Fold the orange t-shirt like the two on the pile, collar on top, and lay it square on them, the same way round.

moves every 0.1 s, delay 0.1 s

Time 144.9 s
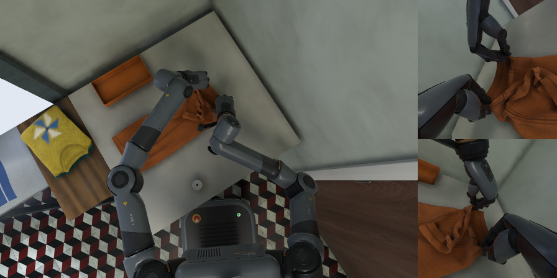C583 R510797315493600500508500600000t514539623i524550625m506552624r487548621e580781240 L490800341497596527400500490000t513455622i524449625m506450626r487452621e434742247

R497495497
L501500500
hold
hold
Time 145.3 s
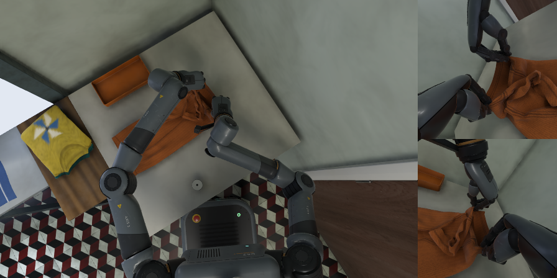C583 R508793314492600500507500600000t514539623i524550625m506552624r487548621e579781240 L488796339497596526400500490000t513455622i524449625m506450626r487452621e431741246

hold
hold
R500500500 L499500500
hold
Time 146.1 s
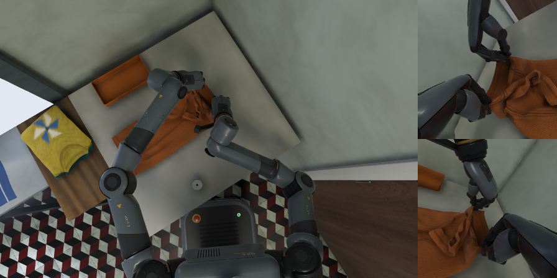C583 R508794314492600500507500600000t514539623i524550625m506552624r487548621e579781240 L487796339497596526400500490000t513455622i524449625m506449626r487452621e431741246

R483473487501498503500 L487474489499500500500e481484494
R479469484501498503500 L482470486
R478471485500498503500 L479473486498500500500
R478472486500498503500e485491510 L478475486
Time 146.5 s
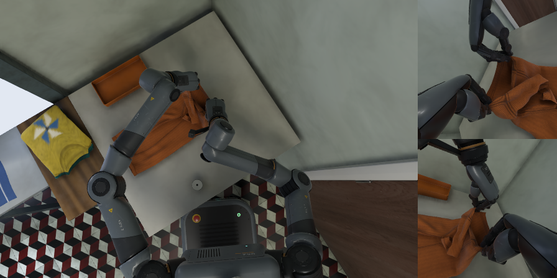C583 R501783309488599501504500600000t514539623i524550625m506552625r487548621e575779242 L481786335497597525400500490000t513455622i524449625m506449626r487452621e424736243

R477473485500498503500 L478475486498500499500
R475473483500497502500 L476475484498500499500
R473473482500497502500 L474475484498500500500
R472475481499498502500i498477488e481486508 L473477483498500500500e482487485
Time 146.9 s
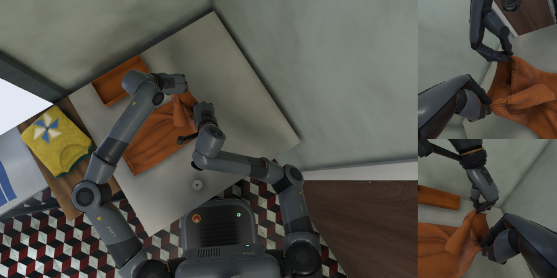C583 R490771302484599500500500600000t514539623i524550624m506552625r487548621e568775246 L471775328498597523400500490000t513455622i524449625m506449626r487452621e415731237

R471478481499498502500e487478512 L473479482498500500500e481487483
R469481480500497502500e491473514 L471482481498500500500e481490481
R468484478500497502500i498477488e490472513 L469485480498500500500e482492480
R466491477500497501500e490470512 L468490479498500499500
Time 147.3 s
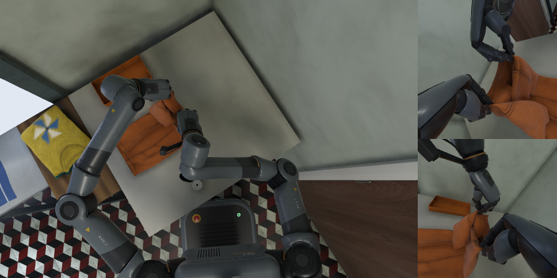C583 R476762293481598499496500600000t514539623i524549624m506552625r487548621e561766251 L458767320497598521400500490000t513455622i524450625m506449626r487452621e406726230

R466499477e488474509 L467496479497500499500
R466507478500498501500e487478506 L467504479
R467513479500497501500e487481504 L469511480498500500500
R470518480500497500500e488479504 L470516482498500500500
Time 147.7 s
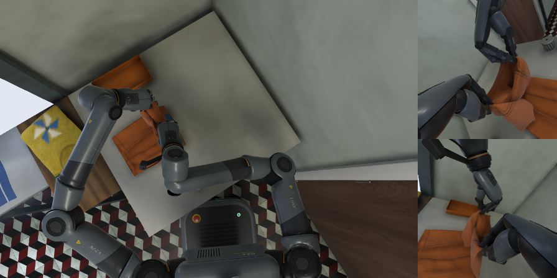C583 R461763284481598499493500600000t514539623i524549624m506552625r487548621e556755255 L444766311498598518400500490000t513455622i524450625m506449626r487452621e398725220

R472521481500497499500e488479503 L472520483498500500500
R474523482500497499500e486481501 L474522483498500500500
R475525484e484489498 L476524484498500500500
R477526485500498500500e482500495 L478525486498500500500
